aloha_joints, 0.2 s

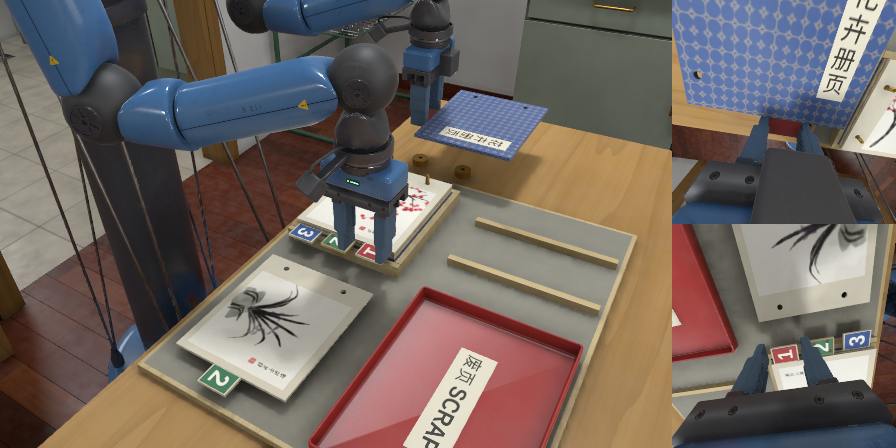R joints -21 4 101 0 -105 -69, 433 -78 72, 0 0 -100, -100 -1 0, 45. L joints 10 -12 120 0 -109 -9, 351 264 88, 0 0 -100, 1 -100 0, 39. Torso joints 743. Base. Camera 747 -600 558, -45 66 -60, 84 54 -4
[0.174, -0.204, 2.103, -0.002, -1.901, -0.166, 0.42, -0.373, 0.069, 1.766, -0.004, -1.835, -1.207, 0.47, 0.743, 0.000, 0.000, 0.000]

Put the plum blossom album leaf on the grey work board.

[0.172, -0.206, 2.105, -0.002, -1.898, -0.163, 0.31, -0.406, 0.087, 1.738, 0.001, -1.823, -1.173, 0.47, 0.743, 0.000, 0.000, 0.000]
